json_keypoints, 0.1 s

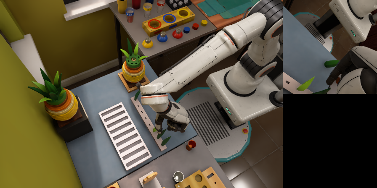R 546 87 106, 26 28 -93, -96 -3 -27, 16, tips 21 40 176, 22 92 178, 9 61 105, -14 57 94, -30 55 85. Base. Camera 793 313 982, -22 -43 -88, -92 39 4
{"arm": {"points": [515.8, 53.8, 216.8, 563.7, 87.3, 110.5, 529.3, 86.4, 100.7], "thumb": [21.4, 39.7, 176.3], "index": [21.8, 92.1, 178.1], "middle": [8.9, 61.4, 105.3], "ring": [-13.8, 57.2, 93.7], "little": [-29.9, 55.4, 84.6]}, "base": [0.0, 0.0, 0.000]}

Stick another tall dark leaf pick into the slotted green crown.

{"arm": {"points": [522.7, 54.4, 203.7, 568.8, 88.0, 97.0, 539.1, 87.2, 88.4], "thumb": [21.4, 42.1, 176.3], "index": [21.8, 87.1, 178.1], "middle": [8.8, 61.3, 105.6], "ring": [-13.9, 57.4, 93.8], "little": [-29.6, 55.4, 84.6]}}
